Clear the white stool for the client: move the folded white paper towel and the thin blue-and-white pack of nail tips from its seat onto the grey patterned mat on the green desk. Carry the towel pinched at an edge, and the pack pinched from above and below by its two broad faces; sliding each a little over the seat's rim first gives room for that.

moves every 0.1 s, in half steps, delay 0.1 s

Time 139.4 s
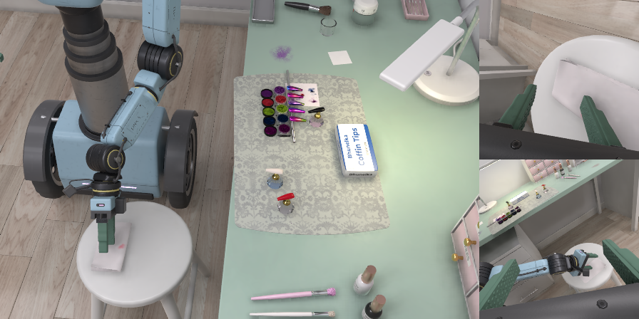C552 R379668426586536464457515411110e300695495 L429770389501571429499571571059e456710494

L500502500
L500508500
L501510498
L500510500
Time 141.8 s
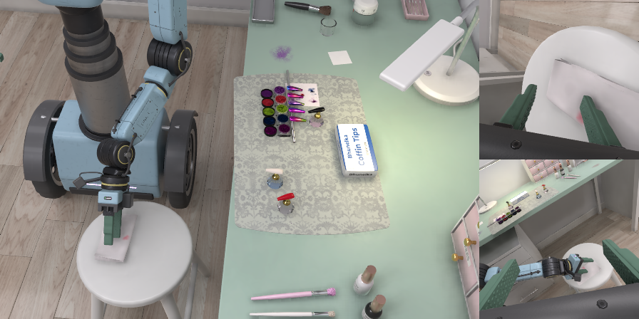C552 R379668426586536464457515411110e300695495 L431773397495570429504571570058e461711500

L512506552501514498500
L512506552500512500500
L512506552502514501500
L511506548502514501500
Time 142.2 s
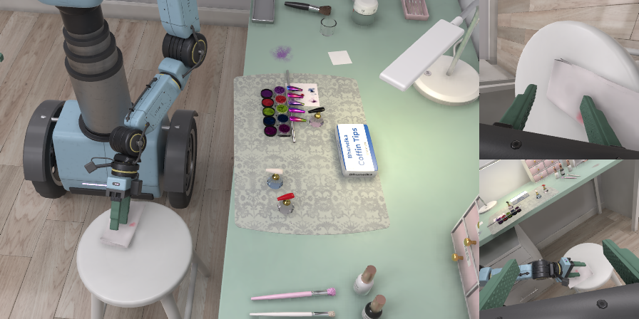C552 R379668426586536464457515411110e300695495 L433773407489570430511571569058e470712508

L510506541502510501500
L507506530503508499500
L506502521
L504484512500502500500
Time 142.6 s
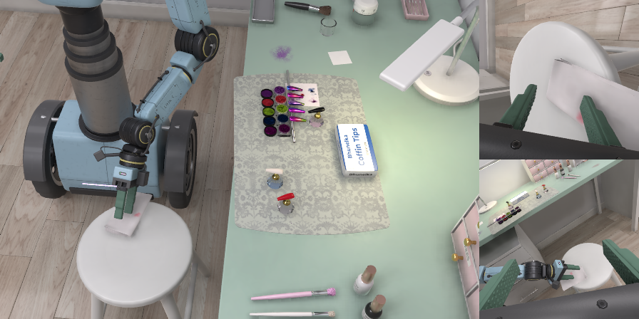C552 R379668426586536464457515411110e300695495 L435773415484571431516571569059e479710514

L500466506
L501472511497502501500
L505488523493500502497
L510496541486500504500
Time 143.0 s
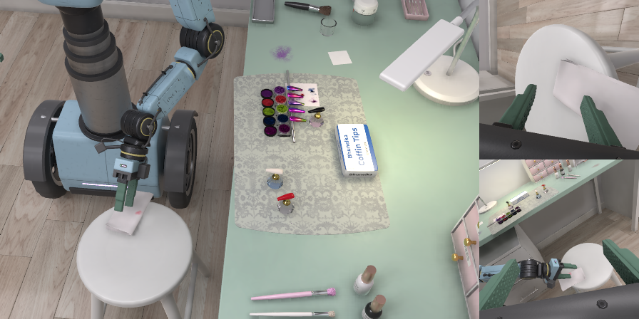C552 R379668426586536464457515411110e300695495 L436768418483569429516573567058e482710518

L511498556479500506496
L515498564475500506500
L516496566475500506500
L515500564475500506500
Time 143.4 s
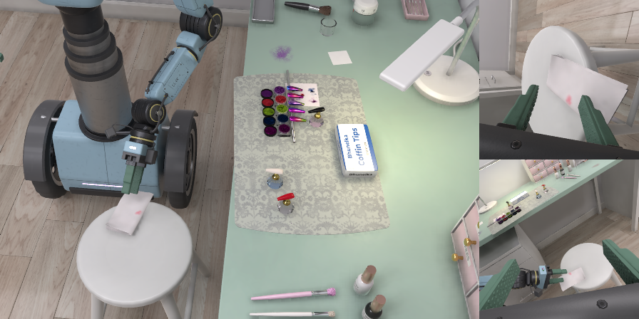C552 R379668426586536464457515411110e300695495 L438767429480557420513582555054e480708532

L513508555475500506500
L512524540475500506500
L509536524475500506500
L503542516475500506500e428510481
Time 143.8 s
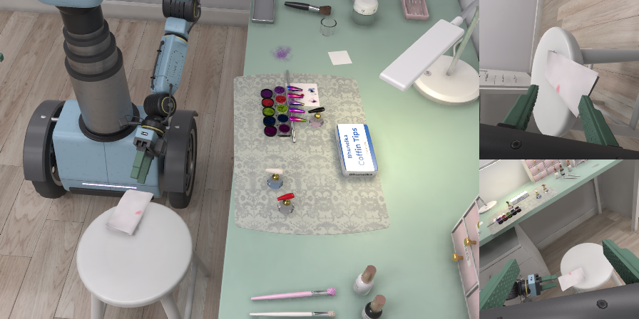C552 R379668426586536464457515411110e300695495 L441771440478540411510591539054e466704548

L501542509475500504500e452514461
L503532505482500504500e471514459
L499520502489500503500e487510470
Le494506485
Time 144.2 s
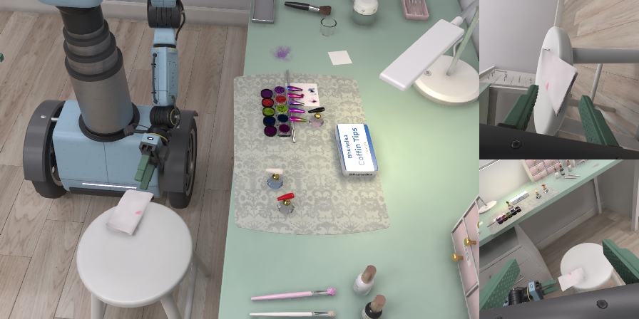C552 R379668426586536464457515411110e300695495 L441779443477524406506597524054e453707540

hold
hold
hold
L499500496
L497500489499500502500
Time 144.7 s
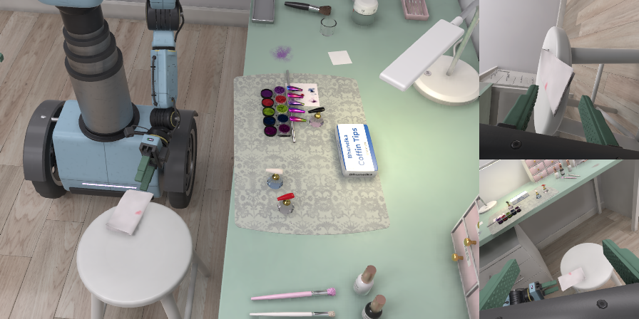C552 R379668426586536464457515411110e300695495 L441780442477524406506597523054e453707540

L494500479
L490500472
L489500469
L491500470
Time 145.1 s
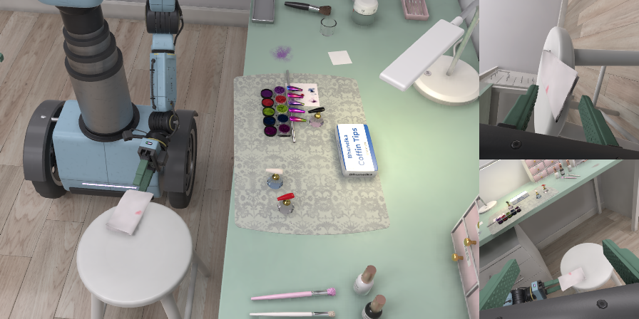C552 R379668426586536464457515411110e300695495 L440780438476524406506597523054e453708537

L492500479
L494500485
hold
hold
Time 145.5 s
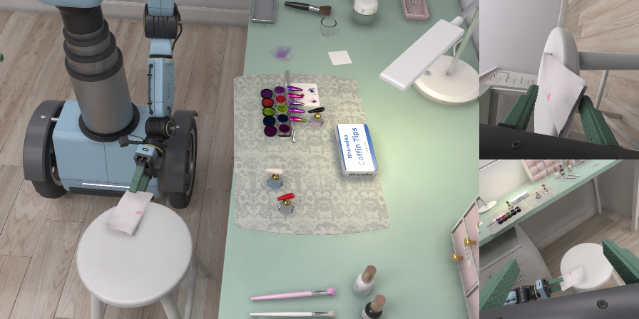C552 R379668426586536464457515411110e300695495 L438780433476524406506597523054e452709533

L500500500502500501460
L500500500500500500460
L500500500500500500460
L500500500500500500463
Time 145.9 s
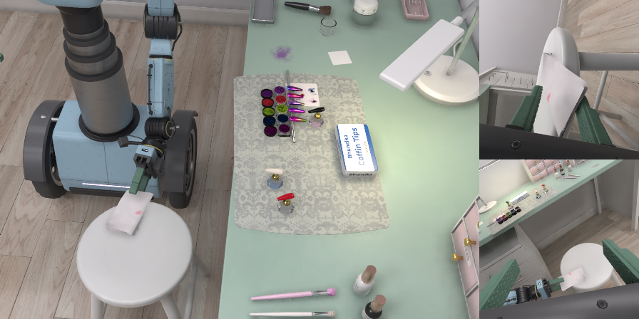C552 R379668426586536464457515411110e300695495 L438780433476524406505597523037e452709533

hold
hold
hold
hold
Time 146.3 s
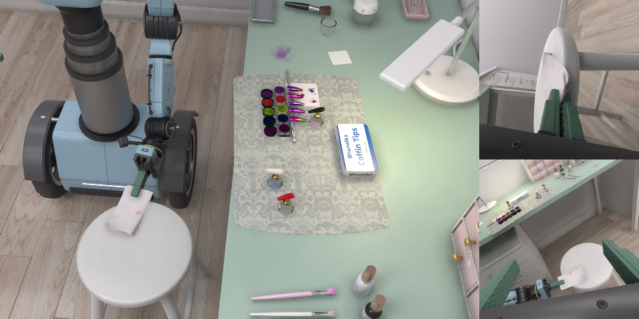C552 R379668426586536464457515411110e300695495 L438780433476524406505597523002e452709533

L500494500
L500488500
L500478500
L500468500
L506452496502496501500
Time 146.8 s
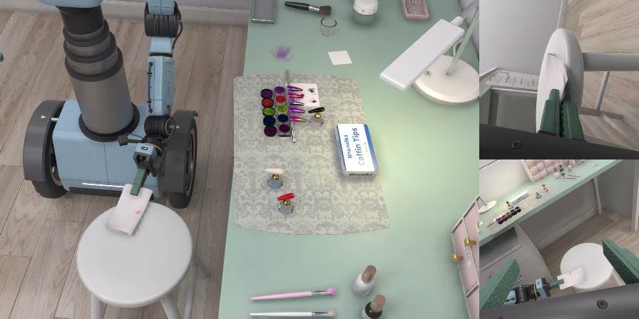C552 R379668426586536464457515411110e300695495 L438776433476524406505597523002e453708537

L509438490503492499500
L516426482504488499500
L523420476506484500500
L529412470511480499500
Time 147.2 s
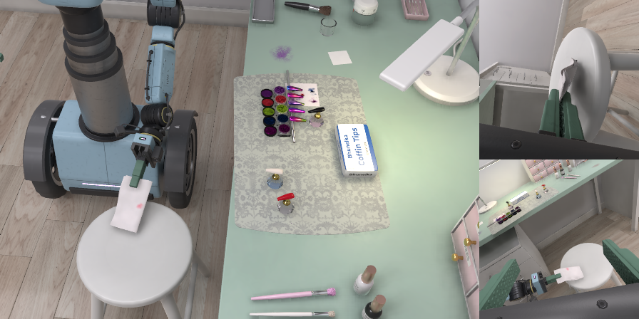C552 R379668426586536464457515411110e300695495 L441762430483527405504596527002e455706545

L535408465511476497500
L537406464511474499500
L540404463513472500500
L540404463513472500500
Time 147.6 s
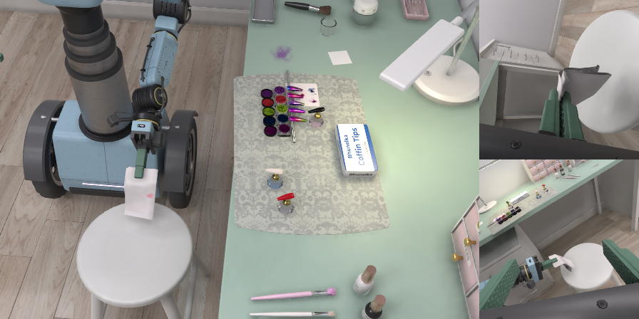C552 R379668426586536464457515411110e300695495 L448744424498534406500594534002e459705546

L539406465512474502500
L539408465514474503500
L539408465514474503500e463520429
L537408464514472503500
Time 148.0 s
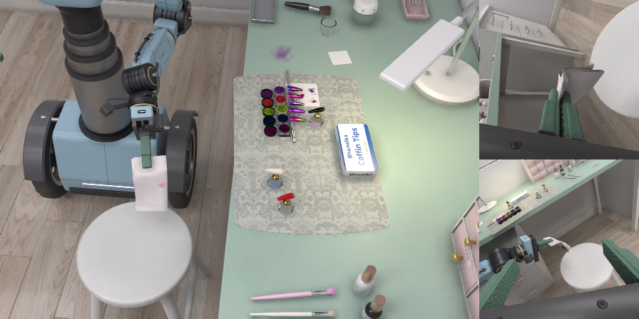C552 R379668426586536464457515411110e300695495 L458721414518545412490590543002e457710533

L539406466514472503500
L539406466511474504500
L537408466511474504500e473498371
L537406466513472504500e488486357
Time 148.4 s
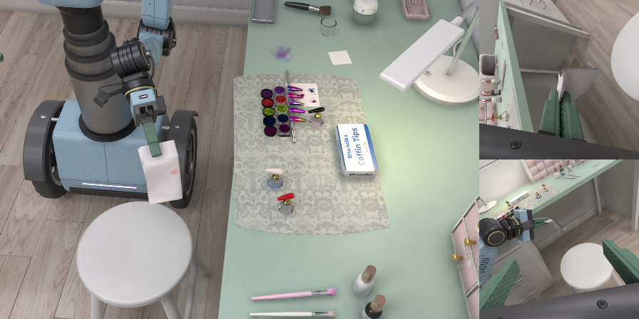C552 R379668426586536464456515411110e300695495 L466700407533553422479585548002e448711509

L540408469513472506500e488472357
L545414473510472508500
L552424477511472506500
L567436482509472505500e493452399
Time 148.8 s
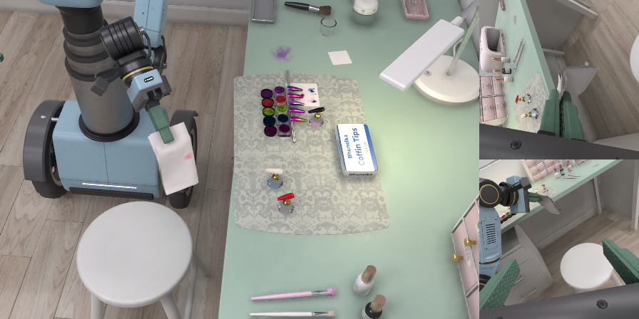C552 R379668426586536464456515411110e300695495 L475680400545561435465579549002e446704480

L581450491506472506500e504456419
L593466499504472506500e523466438
L604476505503470503500e535472451
L609484509503470503500e529472457
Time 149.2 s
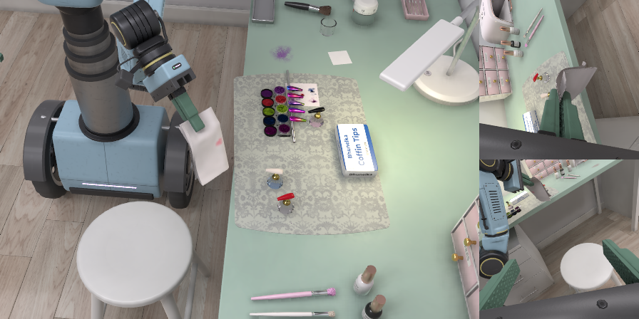C552 R379668426586536464456515411110e300695495 L490671399554566447453575545002e448697467

L612484512503470503500e515466454
L614486512503470503500e525464456
L610488511503470503500
L610488511503470505500
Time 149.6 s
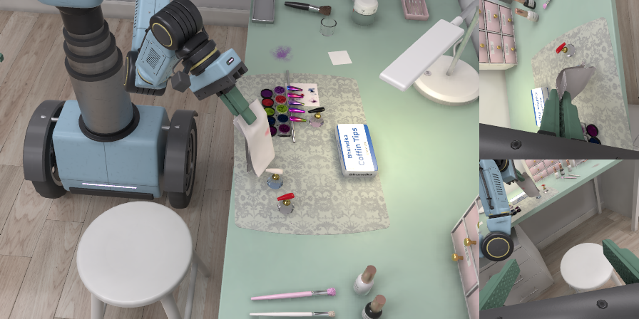C552 R379668426586536464457515411110e300695495 L514668401562569462441573536002e454690458

L602488511503472505500
L587488510501476503500
L569490508501482503500
L547494505499488502500
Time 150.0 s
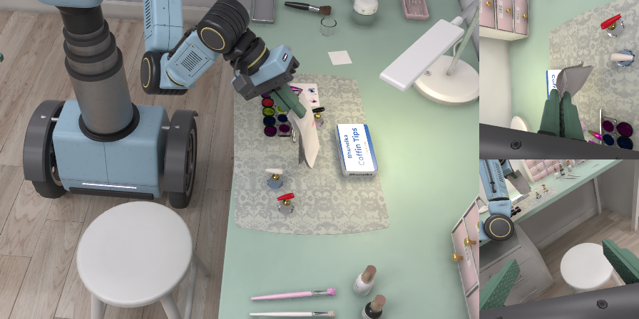C552 R379668426586536464457515411110e300695495 L536666404566571476433570524002e467683451

L528496503500492500500
L512498502
hold
hold
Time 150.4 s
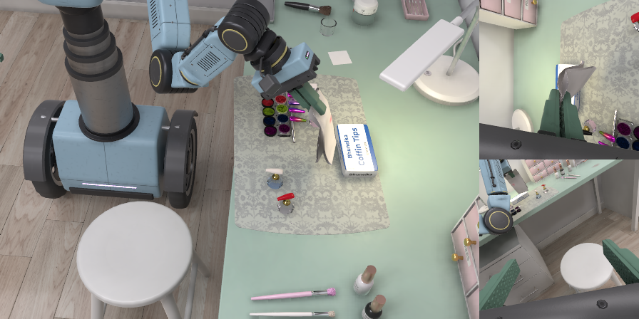C552 R379668426586536464457515411110e300695495 L544665405567572481431569520002e471680450

hold
hold
hold
L497512501
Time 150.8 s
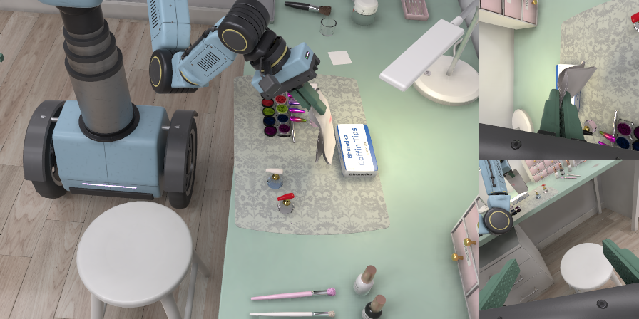C552 R379668426586536464457515411110e300695495 L544665405567572481431570520002e471681450

L496526501
L489544501
L482558503499500502500
L473564506
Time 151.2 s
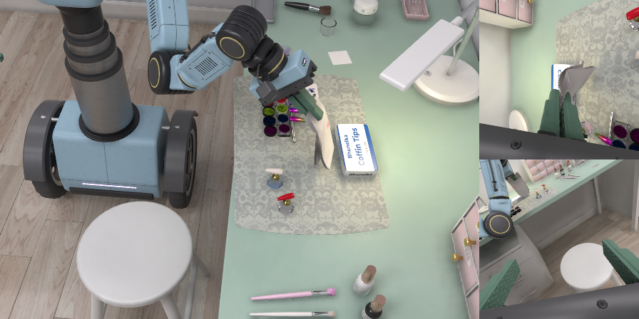C552 R379668426586536464457515411110e300695495 L542670405567572481431570520002e469684452

L465560510
L461554510
L461548510500500500500
L466546508
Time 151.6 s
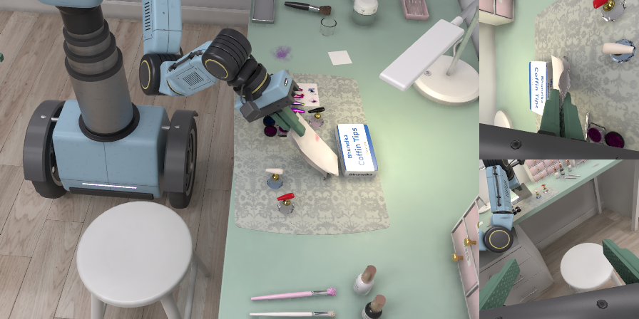C552 R379668426586536464457515411110e300695495 L534684407567572481431569520002e460694462

L473544506
L477544505
L482540504
L486530504
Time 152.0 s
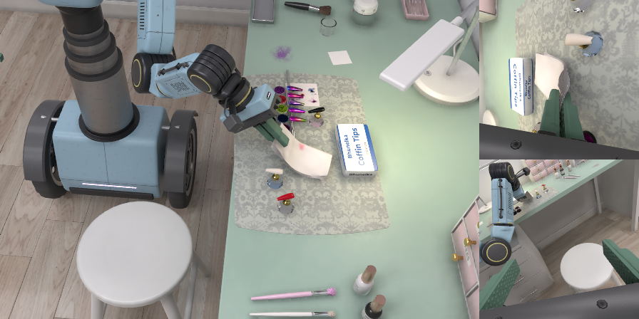C552 R379668426586536464457515411110e300695495 L528694408567572481431569520002e455698468

L493518502500500500520
L496510501
hold
hold
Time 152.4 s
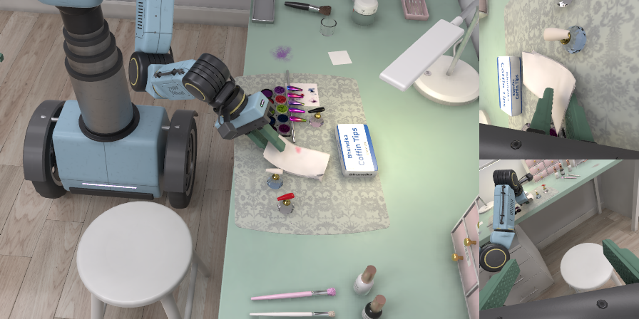C552 R379668426586536464457515411110e300695495 L527698409567572481431570520022e454699470

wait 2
L499498502
L494498504
L484498505
L474496508499500502504
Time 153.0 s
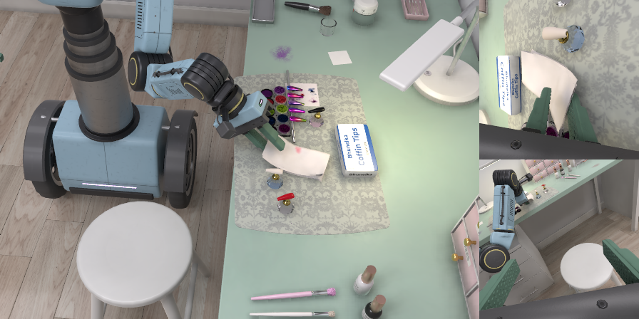C552 R379668426586536464457515411110e300695495 L525697409567572481431569520022e453699470

L467490510
L463482509500500500509
L463468509e472492495
L463452509500500500511
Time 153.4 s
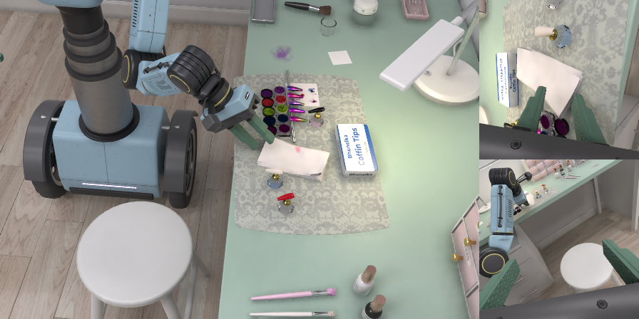C552 R379668426586536464457515411110e300695495 L518693411566572481431569520035e448699471

L466438508
L466432508500500500509
L468436506
L475446506500500500503
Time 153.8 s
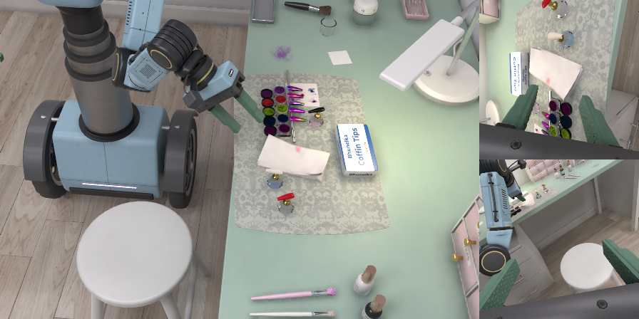C552 R379668426586536464457515411110e300695495 L510679413566572480431569520055e444694465

L482462503
L489476501
L496490501
hold
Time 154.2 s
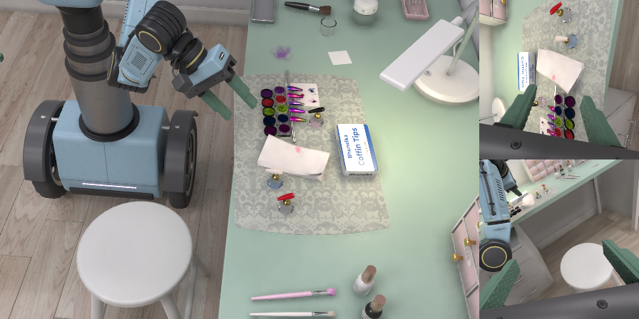C552 R379668426586536464457515411110e300695495 L507673413566572480431569520058e443692462

hold
L500500500
hold
hold
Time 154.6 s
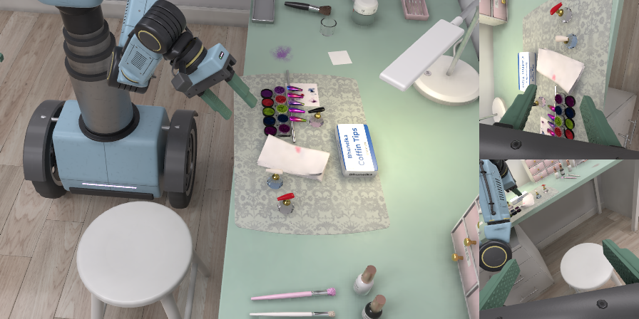C552 R379668426586536464457515411110e300695495 L507673413566572480431569520058e443691462

hold
hold
hold
hold
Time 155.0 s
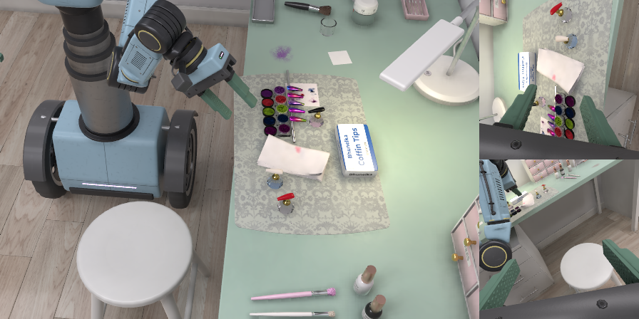C552 R379668426586536464457515411110e300695495 L507673413566572480431569520058e443691462

done
